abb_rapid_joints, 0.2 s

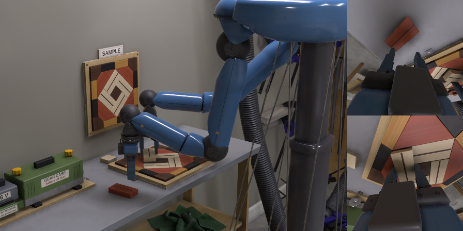R joints -41 38 57 0 -95 86, 512 162 63, 0 0 -100, -70 -71 0, 49. L joints 29 3 113 0 -115 17, 395 386 73, 1 0 -100, 72 -70 1, 54. Torso joints 752. Base. Camera -868 1646 852, 61 -73 -30, -76 -64 0
T_ROB_R: MoveAbsJ [-41.2,38.3,56.9,0.0,-95.2,85.6], vmax, fine, tool0;
T_ROB_R: g_MoveTo 48.7;
T_ROB_L: MoveAbsJ [28.6,2.6,112.5,0.4,-114.9,17.3], vmax, fine, tool0;
T_ROB_L: g_MoveTo 53.7;
Set_torso [751.7];
Set_base [0.0,0.0,0.0];

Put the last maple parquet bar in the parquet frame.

T_ROB_R: MoveAbsJ [-41.3,38.4,55.8,0.0,-94.1,86.2], vmax, fine, tool0;
T_ROB_R: g_MoveTo 39.1;
Set_base [0.1,0.1,0.0];
